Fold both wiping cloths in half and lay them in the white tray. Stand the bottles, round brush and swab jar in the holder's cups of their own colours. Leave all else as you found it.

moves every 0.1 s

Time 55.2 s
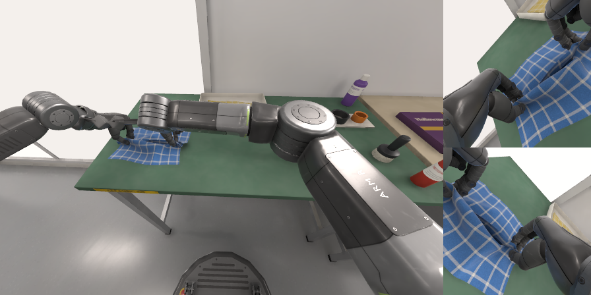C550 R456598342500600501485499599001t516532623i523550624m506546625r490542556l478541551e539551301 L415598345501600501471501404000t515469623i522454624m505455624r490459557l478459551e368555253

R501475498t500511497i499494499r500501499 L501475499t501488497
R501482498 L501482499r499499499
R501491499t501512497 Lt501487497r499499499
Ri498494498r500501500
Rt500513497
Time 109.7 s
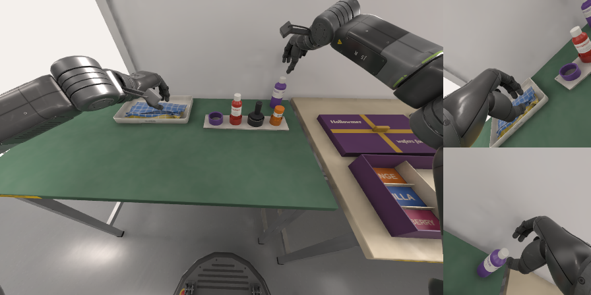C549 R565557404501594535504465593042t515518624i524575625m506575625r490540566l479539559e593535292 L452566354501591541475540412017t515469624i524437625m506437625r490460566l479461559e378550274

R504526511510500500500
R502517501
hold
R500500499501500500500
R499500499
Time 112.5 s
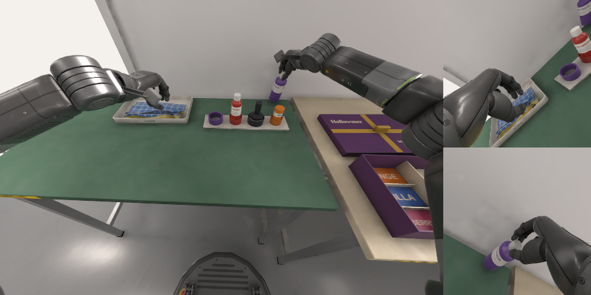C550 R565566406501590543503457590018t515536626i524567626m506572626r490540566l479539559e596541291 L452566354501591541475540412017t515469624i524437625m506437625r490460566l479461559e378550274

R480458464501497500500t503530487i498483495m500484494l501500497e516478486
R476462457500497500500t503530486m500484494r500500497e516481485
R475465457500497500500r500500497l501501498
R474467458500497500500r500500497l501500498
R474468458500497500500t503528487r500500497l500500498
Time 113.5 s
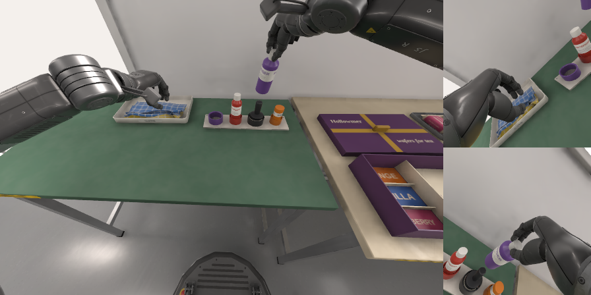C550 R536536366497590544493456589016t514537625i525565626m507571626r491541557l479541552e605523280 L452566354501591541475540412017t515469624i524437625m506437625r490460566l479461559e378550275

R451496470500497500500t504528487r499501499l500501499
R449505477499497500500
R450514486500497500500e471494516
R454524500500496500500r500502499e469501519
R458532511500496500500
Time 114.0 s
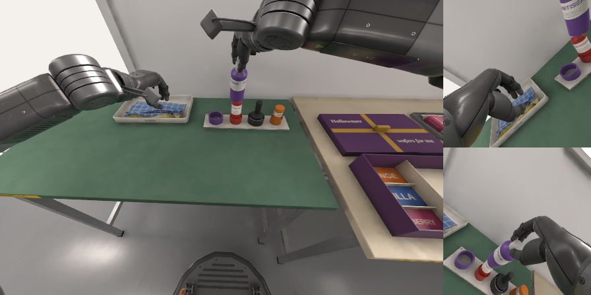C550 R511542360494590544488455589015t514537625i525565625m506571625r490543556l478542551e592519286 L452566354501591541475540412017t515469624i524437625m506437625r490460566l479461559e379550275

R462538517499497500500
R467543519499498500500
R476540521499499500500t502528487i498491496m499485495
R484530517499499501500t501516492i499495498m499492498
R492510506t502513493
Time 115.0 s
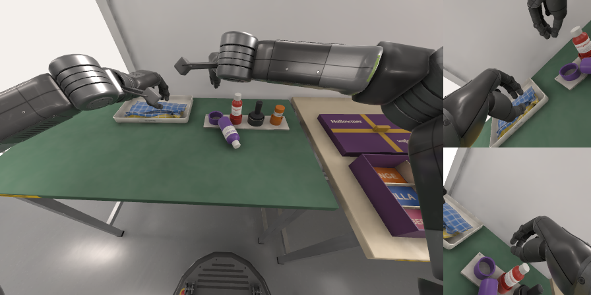C550 R496558367492590543485456589000t515543624i524558625m506558625r490540566l479539559e578527296 L453566354501591541475540412017t515469624i524437625m506437625r490460566l479461559e379550275

Rm500496500
R502499499i500495500m500496500 L502499499
Ri500495500m500496500
R502499500m500496500
Rt500504499i499497499m500498499 L501499500
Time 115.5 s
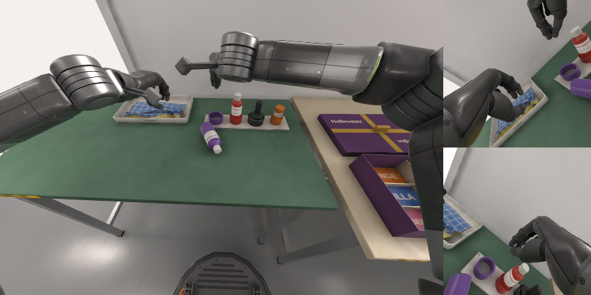C550 R496558368492590543485456588000t515542624i524552626m506553625r490540566l479539559e578527296 L453566354501591541475540412017t515469624i524437625m506437625r490460566l479461559e379550275

Rt502516494i498492496m500494496r500500498l500501498
Rt503523490i497490495m500491495r500500497l501500497
Rt502512496i498494498m500495498r500500497l501500497
Rt500502499i499498499m499500500r500500497l501500497
Rt500501499i500498499r500500497
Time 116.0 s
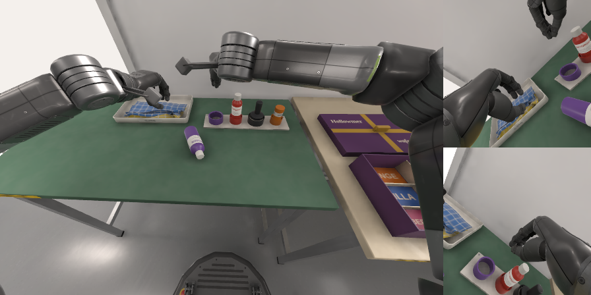C550 R496558368492590543485456589000t515544624i523552625m506553625r490540562l479539555e578527296 L453566354501591541475540412017t515469624i524437625m506437625r490460566l479461559e379550275

Ri500498499r500500497l500501498
Rr500501498
hold
hold
Rt501503500m501499500r500501500l500500501
R502499498 L501499498t500503500i500498500m500498500
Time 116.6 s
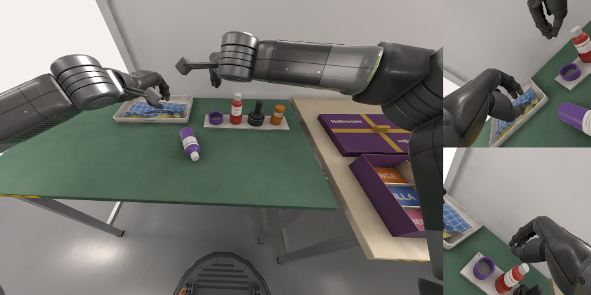C550 R496558368492590543485456589000t515544624i524552625m506553624r490541560l479540554e578527296 L453566354501591541475540412017t515469624i524437625m506437625r490460566l479461559e379550275

R513499493499500500500t500497501i500503501m501504501r500500502 L505502494501503503500t500508500i500492500m500492500
R529499487497501499500t500484501i501513501m500515501l500500502 L511506488501507508500t500513500i500487500m500487500
R543499481495502499500t500476501i501521501m500520501r499501504l500498503 L517510481502511512500t500514500i500486500m500486500
R552500477494502500500t500474500i500520500m500521500r499501503 L520512478502514514500
R555501476493502500500i499516499r500500502l500499502 L520514477502515514500
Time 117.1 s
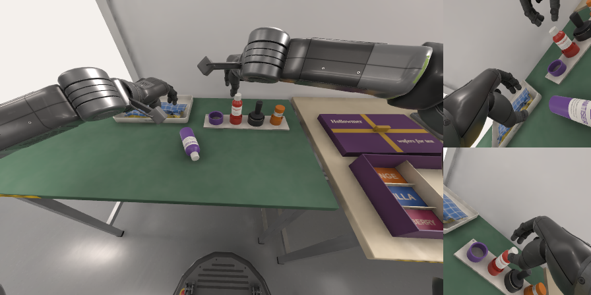C550 R511559361494592538487461591034t515523625i525571626m506572626r490542564l479538557e592527290 L458570348494590543458537417047t515484624i524422625m506422625r490460566l479461559e379550275

R554501476493502499500r500499501 L519514477502515514500
R554500476493502499500r500499501l501501501 L519514477502514515500
R555501475493503499500m500501500r500499501 L519514477502515515500
R555501476493503499500r500499501l500501501e538504465 L520513477503515514500e507496507
R555501476493502498500r500499501e535506464 L519514476503515514500
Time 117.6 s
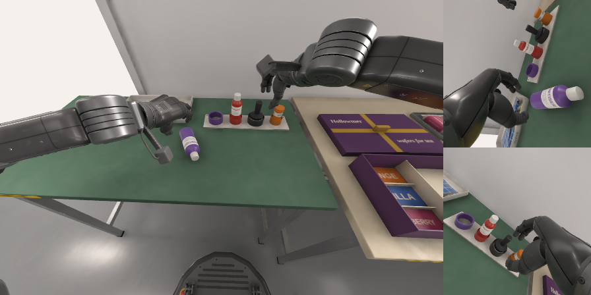C550 R539560349496596528490472595050t515514625i524579625m507579625r490541565l479539559e613529274 L467577337484585550430526433050t515486624i524421625m506420625r490460566l479461559e381550278

R554500476494502499500e532507462 L519514476503515515500
R552501476494502499500 L518515477502514515500
R545500479494502499500 L519514477502514515500
R535500484495502499500 L518514477502514514500
R520499491 L515512480502512512500
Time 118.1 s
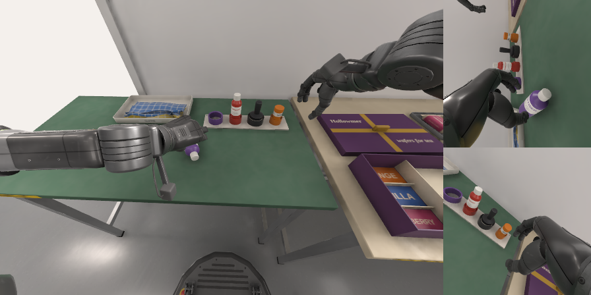C549 R562561338498598519493481598050t515514625i524579625m507579625r490540566l478539559e627534257 L476585326477577559411508455050t515486624i524420625m506420625r490460566l479461559e386550285

R508499496 L511509485501510509500
L506505491500506505500
L501502496500502502500
hold
hold
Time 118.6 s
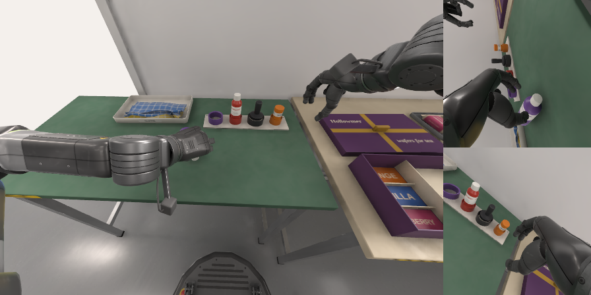C550 R565561337498598518494482598050t515514625i524579625m507579625r490540566l478539559e628534255 L479587322475574562407500463050t515486624i524421625m506420625r490460566l479461559e390549287

hold
hold
R498499499
R497498498 L498498498
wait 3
L500501500t500499500i500501500
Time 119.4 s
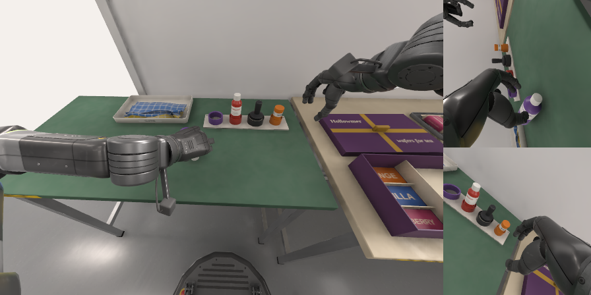C549 R564560337499598518494482598050t515514625i524579625m507579625r490540566l478539559e627534256 L478587322475574562407500463050t515486624i524421625m506420625r490460566l479461559e389549287

L498509501t500495500i500505500m500505500
L497517503
L496520504t500495500i500505500m500505500
L497519504t500496500i500505500m500505500
L498517503i500505500m500505500e498508498
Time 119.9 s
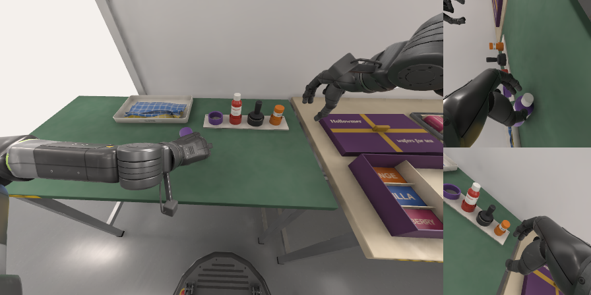C550 R564561337499598518494482598050t515514625i524579625m507579625r490540566l478539559e627534256 L478595323475574562407500463038t515480624i524427625m506427625r490460566l479461559e388554286

L498515502t500497500i500505500m500505500
L498509501t500497500i500505500m500505500
Lt500497500i500505500m500505500
Lt499497500i500505500m500505500
Lt499497500i500505500m500505500
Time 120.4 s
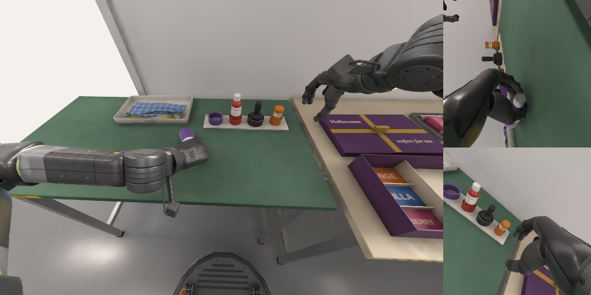C549 R564561337499598518494482598050t515514625i524579625m507579625r490540566l478539559e627534256 L477600325475574562407500463026t515476624i524435625m506435625r490460566l479461559e388557286

Lt500496500i500505500m500505500
Lt500501500i500505500m500502500
Li500506500m500499500
Lt500493499i499503499m500503499r500500499
Lt501481495i498506497m500508497r500500497l500499498
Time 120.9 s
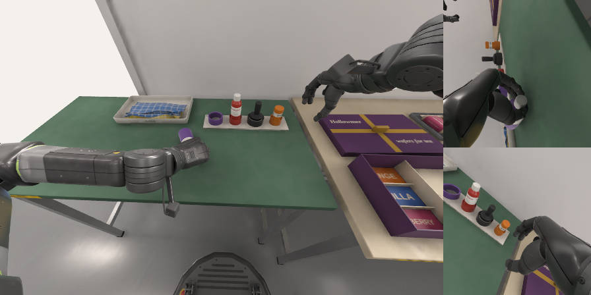C549 R564561337499598518494482598050t515514625i524579625m507579625r490540566l478539559e627534256 L477599325475574562407500463023t515477624i524441626m506437625r490460566l479461559e388557286

Lt503471490i498510495m499513494l501500497
Lt503471490i498513495m499513494r500500497l501500497
L499495500497500499500i498514495m499514494r500500497l501500498
L499489500493500497500r500500497l500500498
L498482502488500495500r500500497l500500498
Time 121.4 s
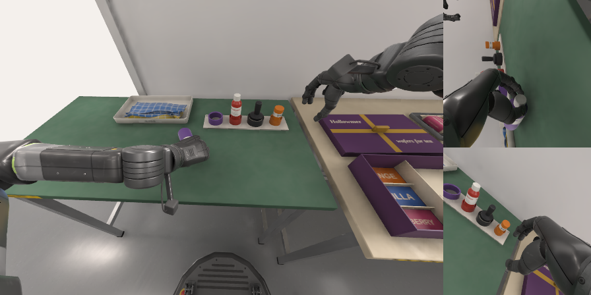C549 R564561337499598518494482598050t515514625i524579625m507579625r490540566l478539559e627534256 L477598325477577559407500463019t515473624i524440625m507438625r490460562l479461555e387555285

L498478503484500494500r500500497l500500498
L498475505482499493500
L498475506482499492500r500499497l500499498
L498476507482499492500
L497478509482498492500
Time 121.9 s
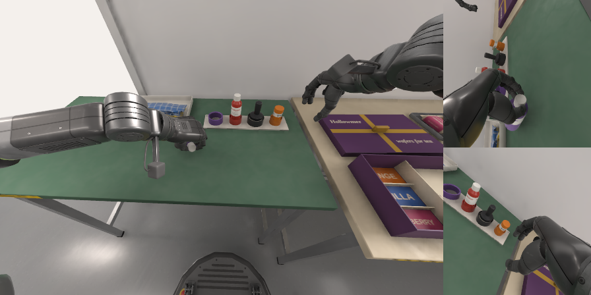C549 R564561337499598518494482598050t515514625i524579625m507579625r490540566l478539559e627534256 L477588327487593533407500462019t515473624i524440625m507438625r490459557l479460552e385547283

L498479510482495492500
L500481512483493492500r500499499l500499499
L501483513484492492500
L499485514485491492500
L498486514485490491500r499499499l500499500e506496505
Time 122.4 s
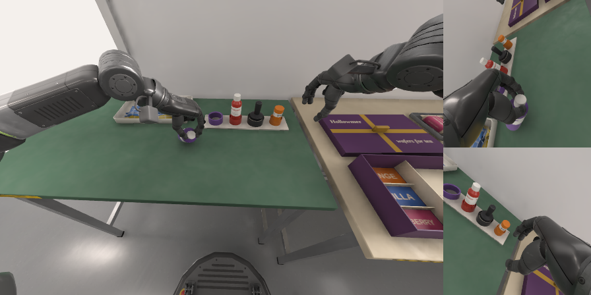C549 R564561337499598518494482598050t515514625i524579625m507579625r490540566l478539559e627534255 L477579332499600503412500452019t515473624i524440625m507439625r490458556l478459551e388546285

L497488514485490491500
L496489515486490490500
L494490515486490490500
L493492515487490489500
L492493514487491489500
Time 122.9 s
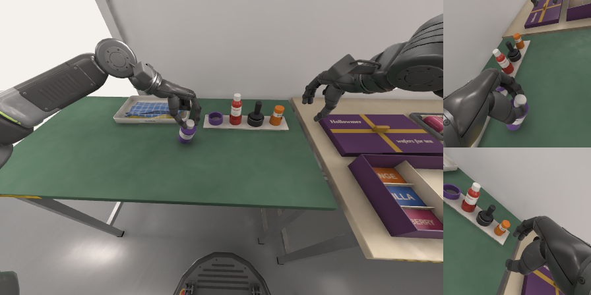C549 R564561337499598518494482598050t515514625i524579625m507579625r490540566l478539559e627534255 L475574339517596479422500437019t515473624i524440625m506439625r489458556l478458551e389547287

L490494514487491489500
L489496513487490488500
L489497512488490488500
L488499512489490487500
L487500511489490487500
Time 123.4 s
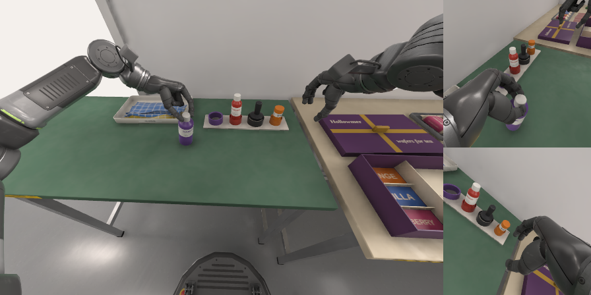C549 R564561337499598518494482598050t515514625i524579625m507579625r490540566l478539559e628534255 L472572345539585465433500426019t515473624i524440625m506439625r489458556l478458551e388552286

L486502510490491487500
L487502508491492488500
L489503507492493489500
L493502504495495493500
hold
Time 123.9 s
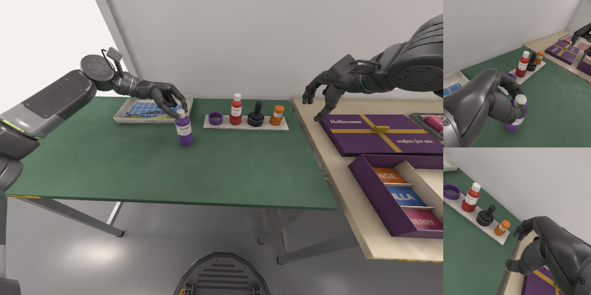C549 R564561337499598518494482598050t515514625i524579625m507579625r490540566l478539559e628534255 L466573350561568459445500417019t515473624i524440625m506439625r489458556l478458551e386557283

hold
L501501499500500500500
hold
Lt501479494i498511496m499510496
Lt500493499i499504499m500504499
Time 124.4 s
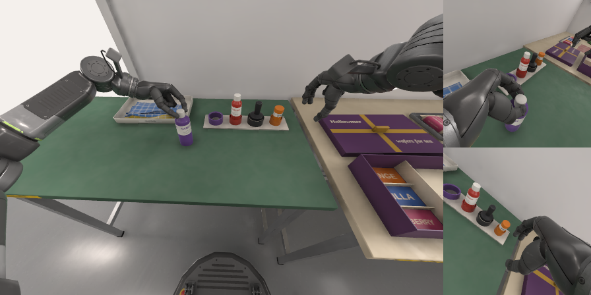C549 R564561337499598518494482598050t515514625i524579625m507579625r490540566l478539559e628534256 L466573350562567460445501416019t516473624i524439625m506439625r489458556l478458551e386558283

Lt500501500i500499500m500499500
Lt500501500m500498500
Lt499501500i500498500m500497500
Lt499501500i500498500m500497500
Lt499504500i500493500m500493500r500501501l500501501
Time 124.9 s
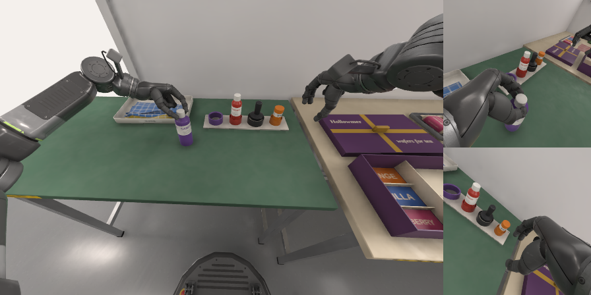C549 R564561337499598518494482598050t515514625i524579625m507579625r490540566l478539559e628534255 L466573350562567460445500416025t516476624i524436626m506435625r489458556l478458551e386558283

Lt499510499i500487499m500489500r501503503l500500503
Lt499512499i499488499m500489500r500502506l500501504
Lt500510499i499492500r500501505l501502506
Lt500503500
Lt500496501r500500502l501500502
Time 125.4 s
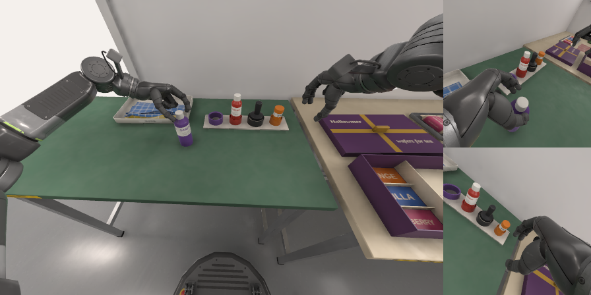C549 R564561337499598518494482598050t515514625i524579625m507579625r490540566l478539559e628534255 L466573350562567460445500416050t515488624i524423625m507423625r490460562l478461558e386558283

Lr500500502l500500502
Lr500500502
Lt500498500r500500502
L500498498502500503500r500500502l501501501
L501497498505500508500e500489501
L501496497508500512500
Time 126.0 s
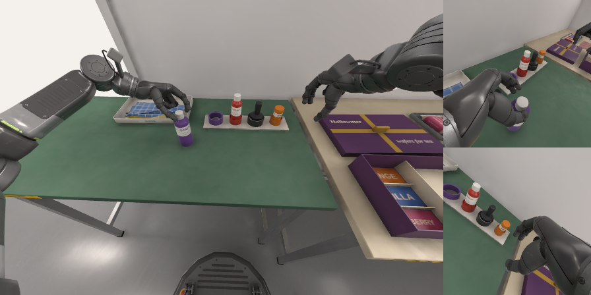C549 R564561337499598518494482598050t515514625i524579625m507579625r490540566l478539559e628534255 L466573350559571461445500416045t515483624i523423625m507423625r490460566l479461560e385556283

L501496497510500514500
L502496497510500515500
L502496497510500516500
L502496496510500516500
L502498496511500516500
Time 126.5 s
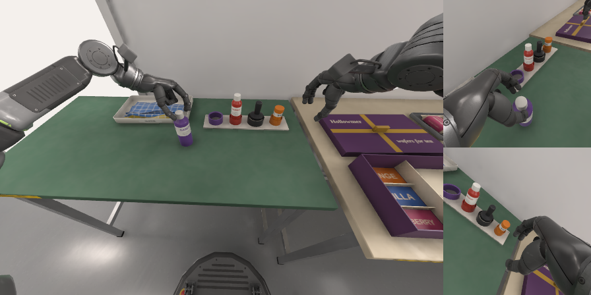C549 R564561336499598518494482598050t515514625i524579625m507579625r490540566l478539559e628534255 L466573350540588474445500416045t515483624i523423625m507423625r490460566l479461560e385548283

L502498497511500516500e503483501
L502498497510500516500
L503497496510500516500
L503498496510500516500
L502497497509500514500
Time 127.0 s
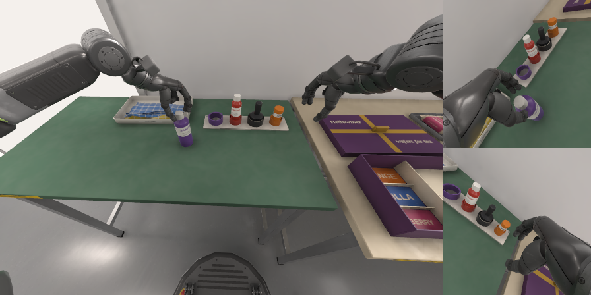C549 R564561337499598518494482598050t515514625i524579625m507579625r490540566l478539559e628534256 L466573349511599493445500417045t515483624i523423625m507423625r490460566l479461560e387541284

L501498498508500511500
L500499498505500507500
hold
hold
hold
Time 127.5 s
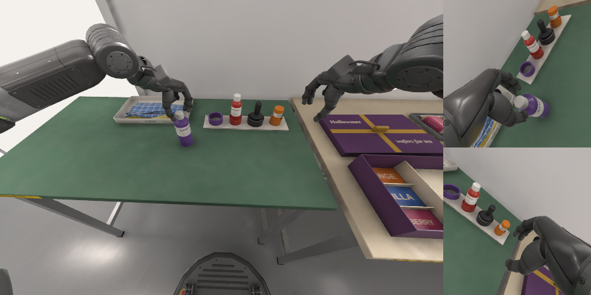C549 R564561337499598518494482598050t515514625i524579625m507579625r490540566l478539559e627534256 L466572349500600501445500416045t515483624i523423625m507423625r490460566l479461560e389539285

L500501496t500495500i500505500m500505500
L500502493
L499502494i500505500m500505500
Lt500496500i500505500m500505500
Lt500496500i500505500m500505500
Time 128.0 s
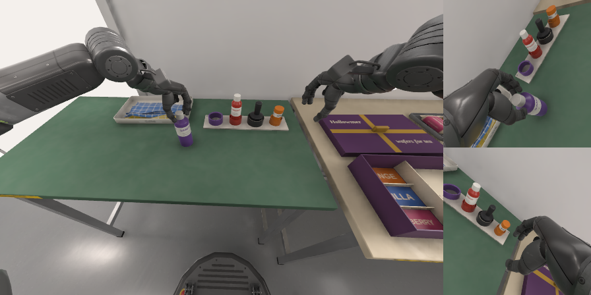C549 R564561337499598518494482598050t515514625i524579625m507579625r490540566l478539559e628534256 L466573347500600501445500416032t515477624i523430625m506430625r490460566l479461560e388539284

L500499499t500496500i500505500m500505500
Lt500496500i500505500m500505500
Lt500496500i500505500m500505500
Lt500496500i500505500m500505500
Lt500495500i500505500m499500500
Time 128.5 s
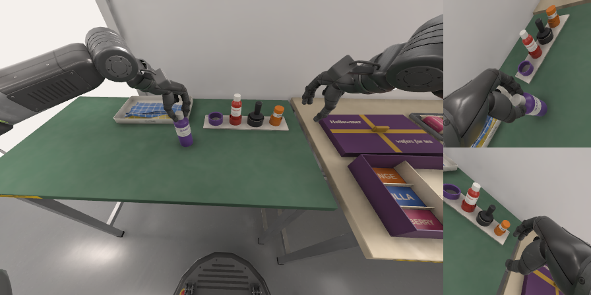C549 R564561337499598518494482598050t515514625i524579625m507579625r490540566l478539559e627534256 L466573347500600500445500416021t515473625i524437626m506436626r490460566l479461560e388539284

Lt500500499i500506500m500499500
Lt500494499i500503499m500504499
Lt501484495i499507497m500510496r500499498l500500498
Lt502482495m500509497r500500497l501500497
Lt502480494i498508497m499509496r500500497
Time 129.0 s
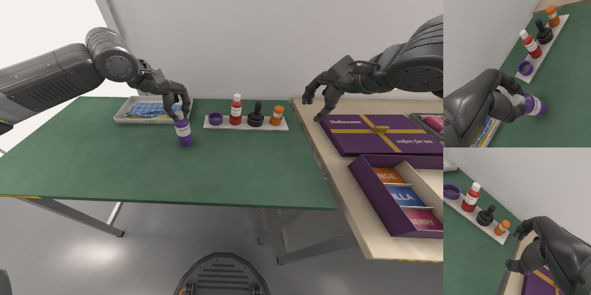C549 R564561337499598518494482598050t515514625i524579625m507579625r490540566l478539559e628534256 L466574347500600500445500417018t515471624i524439625m507437625r490460564l479461558e388539284

L500492499t502479494i498509497m499510496r500500497l501499497
L500479499i498510497r500500497
L508471506500497500500t502478492i498511496m500511495r500500497l500500498e512484507
L520472516500492500500t502475491i498512496m500513495r500500497l500500498e526480517
L531478524500488500500t503473490i498514495m500514494l500500498e537481524
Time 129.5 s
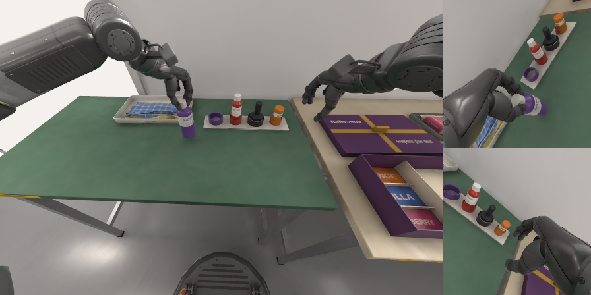C549 R564561337499598518494482598050t515514625i524579625m507579625r490540566l478539559e628534256 L470565350500600500449500414017t515470624i523439625m506437625r490460560l479461555e393534287

L537484529500487500500r500499497l500499498e544483526
L537487530501486500500l500499498e547485524
L536488529501486500500e549486521
L531490525501487500500
L524492519501490500500r500499499l500499499
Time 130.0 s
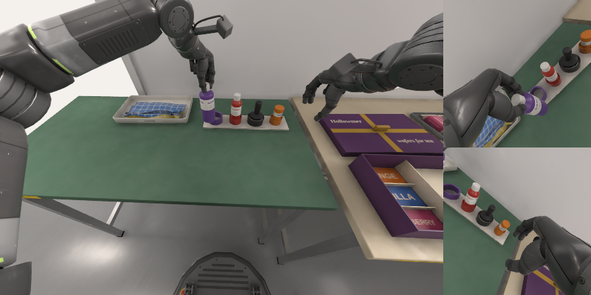C550 R564561336499598518494482598050t515514625i524579625m507579625r490540566l478539559e627534255 L489558366500600500472500404017t515470624i524439625m507437626r490459557l478459552e416526298

L514494512501494500500
L505496505
L500498500r499498499
hold
hold
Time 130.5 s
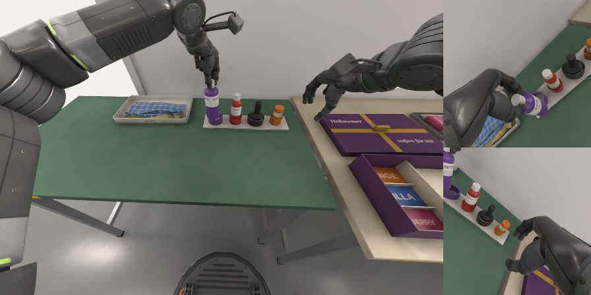C550 R564561336499598518494482598050t515514625i524579625m507579625r490540566l478539559e627534255 L492558368500600500476500403017t515470624i524439625m507437626r490457556l478458551e422525300

hold
hold
L502500512501500501500
L504502524
L505508525
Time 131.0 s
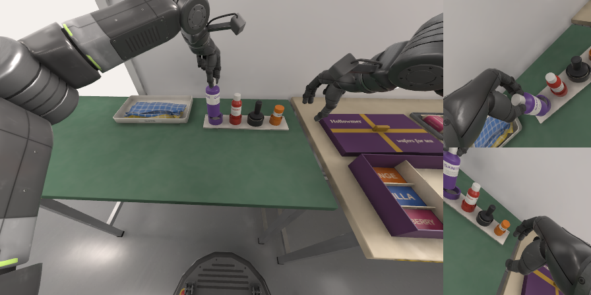C550 R564561336499598518494482598050t515514625i524579625m507579625r490540566l478539559e627534255 L493559374499600501476500403017t515470624i524439625m507437625r490457556l478458551e426526301

L504513517
L501515508
L499513502501500500500
L498512498
L499512498e498502500
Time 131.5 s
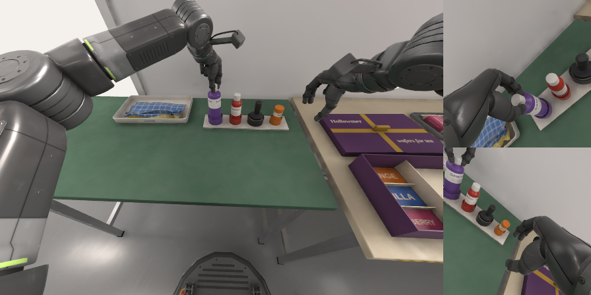C550 R564561336499598518494482598050t515514625i524579625m507579625r490540566l478539559e627534255 L494567378498600501476501403017t515470624i524439625m507437625r490457556l478458551e428531303

Le500501500
L500500499
hold
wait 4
L498498499
hold
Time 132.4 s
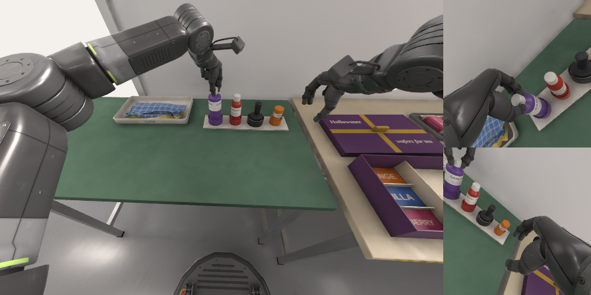C549 R564561337498598518494482598050t515514625i524579625m507579625r490540566l478539559e627534255 L494569378498600501475501403017t515470624i524439625m507437625r490457556l478458551e428532303

hold
hold
L499506498t501486496i499507498m499508497
L499512498t499500500i500501500m500501500
L499510499t500501500i500499500m500499500
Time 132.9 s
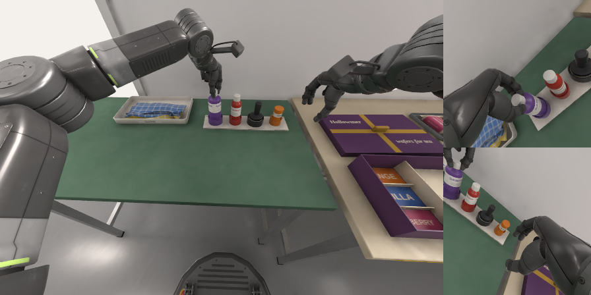C549 R564561337498598518494482598050t515514625i524579625m507579625r490540566l478539559e627534255 L494570378498600501476501403018t515471624i524439626m506437626r490457556l478458551e427533303

Lt500501500i500498500m500498500
L498501499t500501500i500497500m500497500
Lt500502500i500497500m500497500
Lt500508500i500491500m500493500r500502504l501502502
Lt500512500i499487500m500489500r500501504l501503503
